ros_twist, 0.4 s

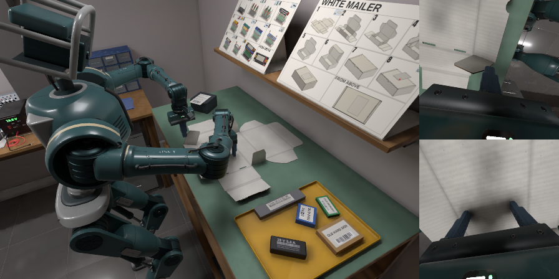R 491 -42 15, 0 0 -100, 100 0 0, 88. L 368 114 85, -1 -2 -100, -100 1 1, 0. Base. Camera 177 -742 703, 27 75 -61, 92 -39 -8

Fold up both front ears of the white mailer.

right_twist: {linear: {x: 0.000, y: 0.000, z: 0.000}, angular: {x: 0.00, y: 0.00, z: 0.00}}
right_gripper: {position: 0.088}
left_twist: {linear: {x: 0.144, y: 0.000, z: 0.006}, angular: {x: 0.02, y: -0.01, z: 0.02}}
left_gripper: {position: 0.000}
cmd_vel: {linear: {x: 0.000, y: 0.000}, angular: {z: 0.000}}
